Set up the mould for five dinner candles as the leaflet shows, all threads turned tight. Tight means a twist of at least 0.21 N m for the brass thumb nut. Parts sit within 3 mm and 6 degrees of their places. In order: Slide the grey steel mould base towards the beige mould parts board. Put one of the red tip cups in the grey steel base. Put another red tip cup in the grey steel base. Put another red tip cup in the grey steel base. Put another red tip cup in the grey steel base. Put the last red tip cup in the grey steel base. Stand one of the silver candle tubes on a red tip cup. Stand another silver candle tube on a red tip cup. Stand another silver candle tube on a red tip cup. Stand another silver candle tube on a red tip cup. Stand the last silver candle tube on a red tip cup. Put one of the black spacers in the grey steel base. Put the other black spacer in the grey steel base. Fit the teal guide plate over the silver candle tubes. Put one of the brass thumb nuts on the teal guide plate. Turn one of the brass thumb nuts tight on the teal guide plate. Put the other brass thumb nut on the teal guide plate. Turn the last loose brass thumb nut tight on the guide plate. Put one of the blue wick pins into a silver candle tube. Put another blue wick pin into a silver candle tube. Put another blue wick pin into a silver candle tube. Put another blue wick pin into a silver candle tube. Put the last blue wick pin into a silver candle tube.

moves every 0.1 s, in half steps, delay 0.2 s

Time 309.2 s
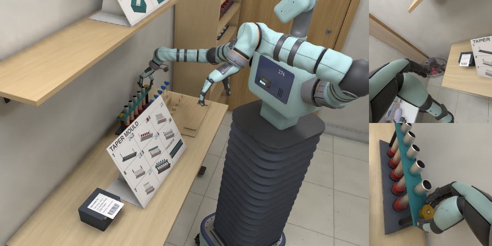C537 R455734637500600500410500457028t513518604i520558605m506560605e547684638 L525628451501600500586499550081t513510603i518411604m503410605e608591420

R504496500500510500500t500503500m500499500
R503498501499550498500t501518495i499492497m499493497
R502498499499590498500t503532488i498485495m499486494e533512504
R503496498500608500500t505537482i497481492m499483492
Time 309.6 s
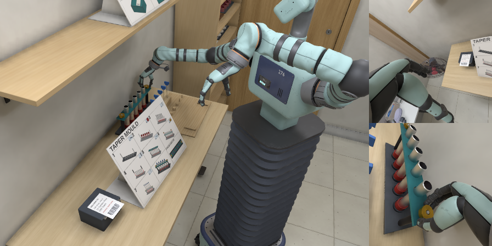C537 R455734637501600500404501470023t513521604i520555605m505557605e549684639 L526628450501600500586499550081t513510603i518411604m503410605e608591420

R501496497501614502500t505535483
R499496498501614502500t506534484i496480493m500482493e477560437
R500494500501614502500t505531487i496483494m500484494
R500496500501614502500t504527489i497485495m499487495
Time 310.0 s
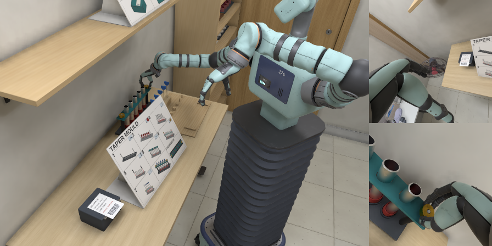C537 R455734637501600499415501552020t512523604i521554605m505556604e549693632 L526628451500600500586500551081t513510603i518411604m503410605e608591420

R502496499502606499500t503519494i498490497m499491497
R503496498502566499500t501507498i500497499m500497499
R503496498502516499500t500500499i500501500m501501500
R504496500501456497500t501499500i500501500m501501500
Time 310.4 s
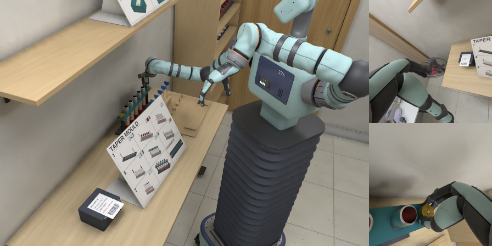C537 R455734637499600500470500595021t511522604i521555605m505557605e537701614 L525628450501600500586499550081t513510603i518411604m503410605e607591420

R504496500499408498500t501499500i500502500m501501500e562472589
R505496497500388500500t500499500i500502500m500502500
R505496497500384500500t499497500i500504500m500504500
R503496498497384499500m500503499
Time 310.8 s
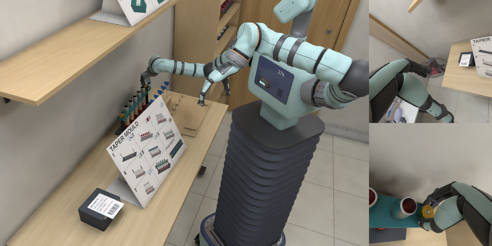C537 R455734637500600500424500565026t512519604i521557605m506559605e547695628 L526628451500600500586500550081t513510603i518411604m503410605e608591420

R502496499497386499500t500498500
R503496501498386501500t500499500m500499500e488456528
R501494502499396503500t501503501i499497500m499498501
R500492500498434504500t501505501i499495500m499496501
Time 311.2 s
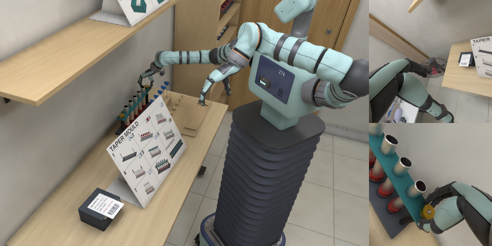C537 R456735637502600501402502483031t512517604i521560605m506562604e550683640 L526628451500600500586500550081t513510603i518411604m503410605e608591420

R502494499498476501500m499495500
Rt501501500i500499500m500499500
Rt501510497i499496499m500496498
R502496499t502522493i499491497m500492496
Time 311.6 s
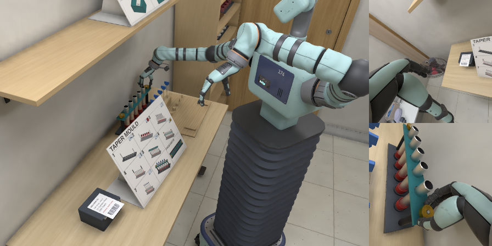C537 R455734637500600500411501455025t513520605i520556605m505558605e547682639 L525628450501600500586499550081t513510603i518411604m503410605e608591420

Rt503527490i498487496m499488495
R502496499498508501500t503528489i498486495m499488495
R502496499500550500500t503529488i498485495m500486495
R501496497500594500500m500487495e533510509
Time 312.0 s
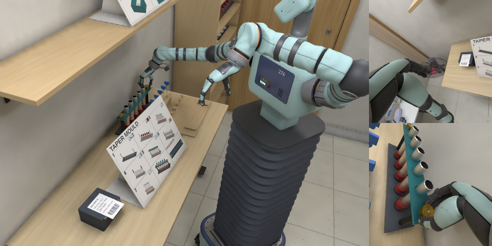C537 R456734637500600500410500457021t513523604i520555605m504556604e547682639 L526628451501600500586500550081t513510603i518411604m503410605e608591420

R501496497501608502500t502526490i498486496m500488496
R501496497499612503500t503523491i497488496m500489496
R501496497499614503500t503519494i498491497m500491497
R500498500501614502500t503515496i498493498m500493498
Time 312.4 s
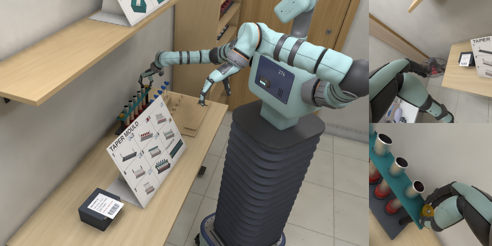C537 R455734637500600499405501532020t511523604i521555605m505557605e551687638 L526628451500600500586500550081t513510603i518411604m503410605e608591420

R500496500502614499500t503512497i498494498m500494498
R502496499502606499500t502509498i499496499m500496499
R503498498502566499500t500504499i500499500m500499500
R503496498501516497500t500501500i501500500m500501500
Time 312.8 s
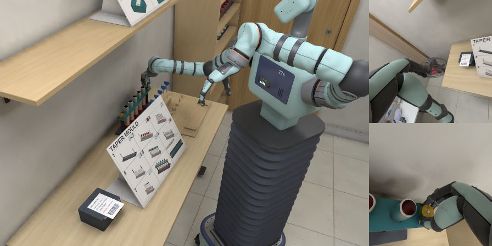C537 R455734637499600500462500592022t512521604i520555605m505557605e539698619 L526628450501600500586500550081t513510603i518411604m503410605e607591420

R504496500501456497500t500499500i500501500m500501500
R504498500500408500500t501499500i500502500m500502500
R506498499500390500500t500498500i500503500m500502500
R506496499500386500500t500497500i500504500m500503500
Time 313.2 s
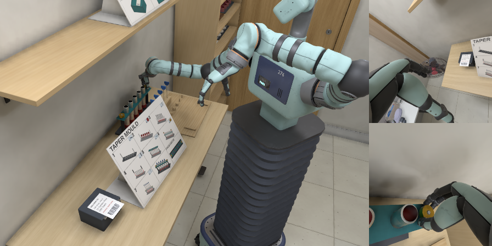C537 R455734637500600500431500573026t512519605i521557605m505559605e544696625 L526628451501600500586499550081t513510603i518411604m503410605e608591420

R503496498499384498500m500501500
R503496498497386499500
R503496501498386501500t501500500
R501496502499394503500t501504500i499497500m500497500e469482499
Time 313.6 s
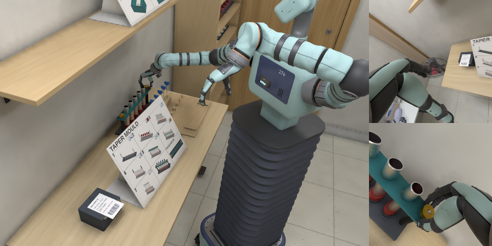C537 R456735636501600500400501505031t512517605i521560605m505561605e551683641 L526628451500600500586500550081t513510603i518411604m503410605e607591420

R500494500498434504500t501506500i499495500m500495500
Rt501503500i500498500m500498500
Rt501510498i499496499m500496499
R504496500500508500500t502525492i499491497m500491496
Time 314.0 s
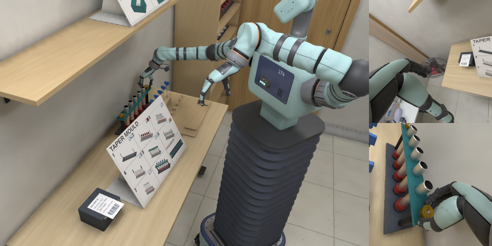C537 R455734637499600500410499455025t513519605i520557605m505557605e547680641 L525628451501600500586499550081t513510603i518411604m503410605e608591420

R503496501501546497500t504536484i498484495m500484493
R502498499501588497500t504532485i498485495e526498513
R502496496500606500500t504532486i498484495m499484493
R501496497499610503500t503528488i498486495m499485494
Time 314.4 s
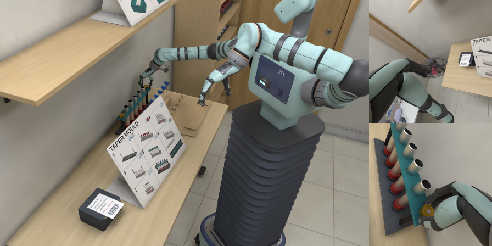C537 R456735637501600500401501489020t513523604i520555605m506557605e550680643 L526628451501600500586500550081t513510603i518411604m503410605e608591420

R499496498499612503500t503524491i498487496m499487495
R499496498501614502500t503520493i498491497m500490496e459566427
R500496500502614499500t503515496i498494499m500492498
R502496499502610499500t503511497i498496499m500495498
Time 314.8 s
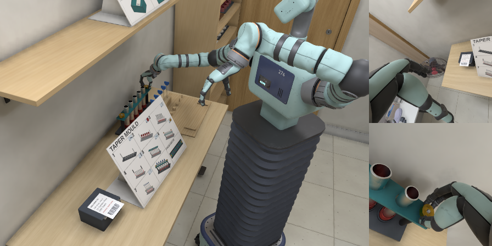C537 R455735637499600499426500568021t512523604i521555605m505557605e547691633 L526628451500600500586500550081t513510603i518411604m503410605e608591420

R502496499502572499500t501505499i500498499m500498499
R503496498502522499500t500501500i501500500m500501500
R504496500500460500500t500499500i501501500m500501500
R504496500499410498500i500502500m500501500
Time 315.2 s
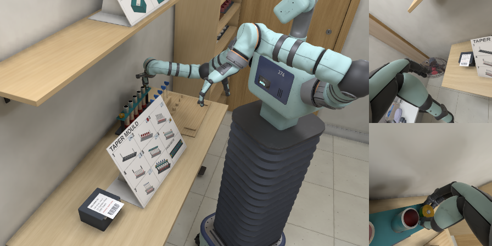C537 R455734637499600500471499596023t511521604i521556605m505558605e538697619 L525628450501600500586499550081t513510603i518411604m503410605e607591420

R506496499501390497500t500499500i500503500m500502500
R506498499500386500500t500497499i500504500m500504500
R503498498498386501500i500502500m500503500
R503498498497386499500t500497500i500501500m500501500
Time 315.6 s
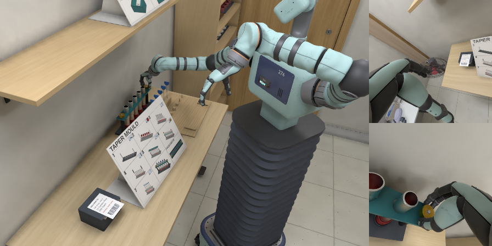C537 R455735637500600501412500548028t512519604i521558605m505560605e550688637 L526628451500600500586500550081t513510603i518411604m503410605e608591420

R503496501499388498500
R501496502498394501500t501501500i499499500m500499500
R498494501498430504500t501505500i499496500m500496500
R499494498498472504500m500496500
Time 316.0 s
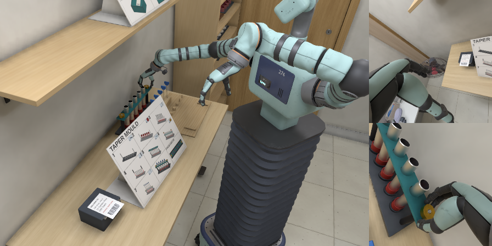C537 R456735637501600500406501467031t512517604i521559605m505561605e548677643 L526628451500600500586500550081t513510603i518411604m503410605e607591420

R503496498500494500500t500504500m500496500
Rt501506499
R503496501500500500500t502519495i499493498m500493497
Rt504532487i498485495m499486494
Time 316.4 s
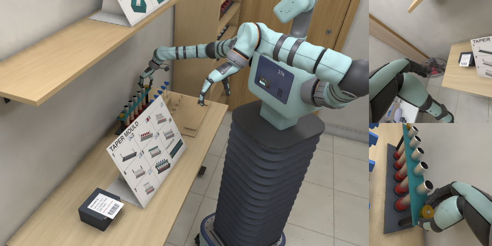C537 R455735637500600500411500455024t512520604i520556605m505557605e547678642 L526628451501600500586500550081t513510603i518411604m503410605e608591420

R502496499t504536482i497482493m499483491
R502496499500504500500t504535483i497481493m499482492
R500496500500536500500t504533485i497482494
R502496499502578499500t503530487i498484494m500484494e526488517
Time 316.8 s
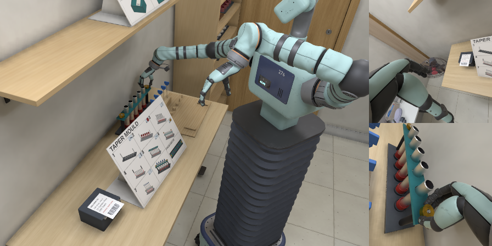C537 R456735637500600500410500456020t513523604i520555605m505556604e547678642 L526628451501600500586500550081t513510603i518411604m503410605e608591420

R502496496500598500500t502527489i498487495m500487495
R501496497498600501500t501521493i499489497m500490497
R502496499501602502500t501515495i499493498m500492497
R502496499501604502500t501512497i499494499m500494498
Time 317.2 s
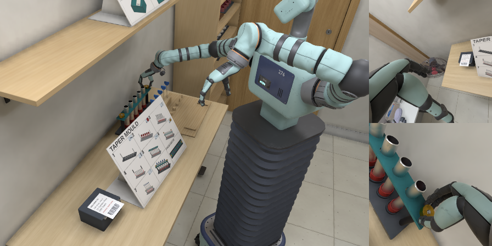C537 R455735637501600499402501521021t512523604i520555605m505557605e550679643 L526628451501600500586500551081t513510603i518411604m503410605e608591420

R502496499501604502500t502509498i499496499m500495498
R502496499502600499500t502507499m500496499
R502496499502568499500t501503499i500498499m500498499
R503496498t500501500i500501500m500501500
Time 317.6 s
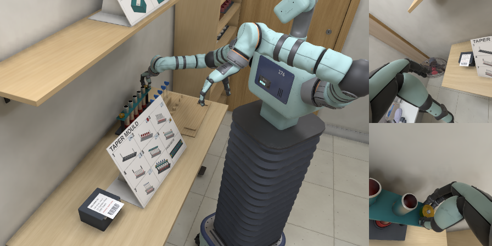C537 R455735637500600499446500584022t512521604i520555605m505557605e542691630 L525628450501600500586500550081t513510603i518411604m503410605e608591420

R506496499500470500500t500500499
R504496500500422500500t500499500i500502500m500501500
R506496499500402500500t500498500i500502500m500502500
R506496499500398500500t500497500i500503500m500503500
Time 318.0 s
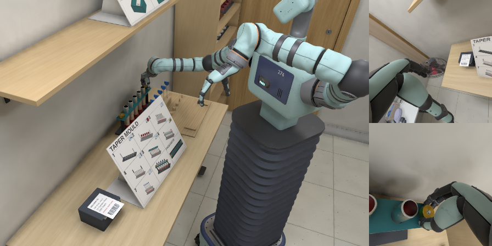C537 R455735637500600500432500573025t512520604i520557605m505559605e545688634 L525628450501600500586499550081t513510603i518411604m503410605e608591420

R503498498500396500500
R502498499499396498500e506444534
R503496501500398500500i500501500
R502496503498402501500t501502500i500499500m500499500
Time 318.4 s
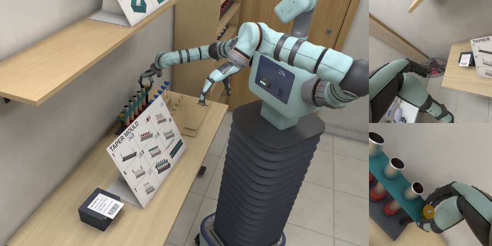C537 R456735636501600500400501504030t512517604i520559605m505561605e550676645 L526628451500600500586500550081t513510603i518411604m503410605e608591420

R500496500498432501500t501505500i500495500m500495500
R499494498499472503500
R502494499m500495500
R503496498500504500500t501507499i499498499m500498499
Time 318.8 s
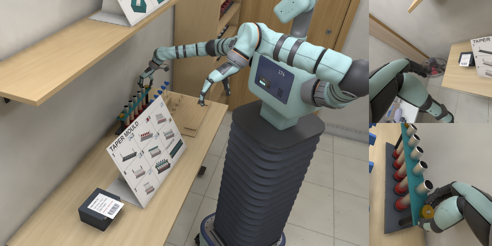C537 R455735637500600500411500455025t513519604i520556605m505558605e546675643 L525628451501600500586499550081t513510603i518411604m503410605e608591420

R504496500500536500500t502523493i498491497m500492496
R504498500500574500500t503532487i498486495m500487494e520482518
R503498498500590500500t503527489i498487496m500488495
R502496496498596501500t504528488i498485495m500487494
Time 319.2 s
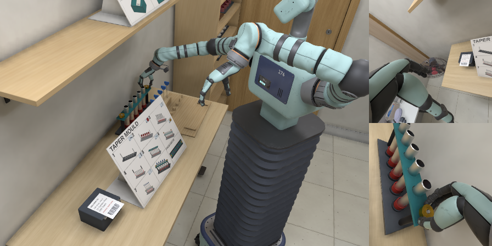C537 R456735637501600501402501482021t513523604i520556605m505556604e549673646 L526628451501600500586500550081t513510603i518411604m503410605e608591420

R501496497498600501500t505529487i497484494m499485493
R499496498501602502500t505525490i498486495m499486494
R499496498501602502500t504523492i498488496m499488496
R502496499500602500500t503520493i498490497m500491497
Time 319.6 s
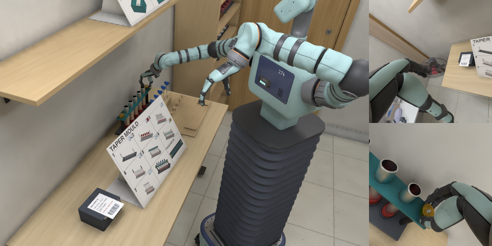C537 R455735637500600500416500554020t512523604i520555605m505556604e547680641 L526628451501600500586500550081t513510603i518411604m503410605e608591420

R502496499502576499500t501510498i499495499m500496499
R502496499502534499500t500501500i499500500m500500499
R503496498501482497500t501500500i500501500m500501500
R504496500499432498500t501499500i500502500m500501500
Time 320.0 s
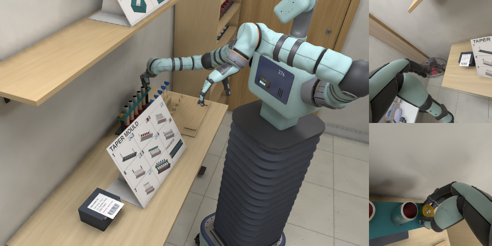C537 R455735637499600500456499590022t511521604i520555605m504557605e540689630 L525628450501600500586499550081t513510603i518411604m503410605e607591420

R504496500500404500500t501499500i500502500m500502500
R506496499500396500500t500498500i500503500m500502500
R506498499499398498500t500498499
R503498498497400499500
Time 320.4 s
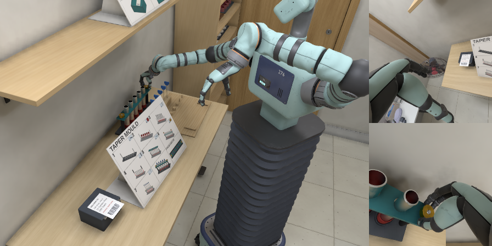C537 R456735636501600500407501536028t512519604i520559605m504560605e548679642 L526628451500600500586500550081t513510603i518411604m503410605e608591420

R502496499498404501500t500499500
R499496503500408500500e485496495
R499496503498422501500t500503501i500497501m501497501
R501496497498456504500t501504500i500496500m501496500
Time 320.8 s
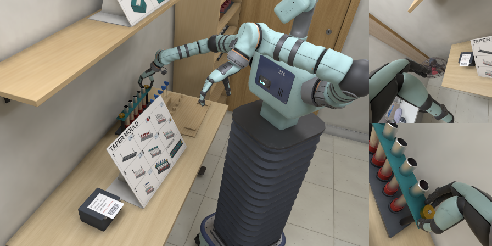C537 R456735637501600501404501473030t512518604i520560605m504561605e547671646 L526628451500600500586500550081t513510603i518411604m503410605e608591420

Rt500505500i500496500m501496500
Rt501508499m500498499
Rt502523493i498491497m500491496
R502496499t504535485i497484494m499485493
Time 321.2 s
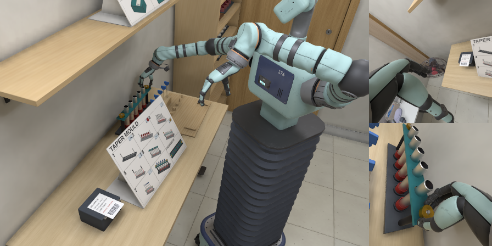C537 R455735637500600500411500455024t512520605i520556605m505557605e546674644 L526628451501600500586500550081t513510603i518411604m503410605e608591420

Rt504534484i498483494m499484493
Rt505535483i498483494m499484493
Rt505535482i498482493
R499496498500506500500i497483493m500484492
R499496498500520500500
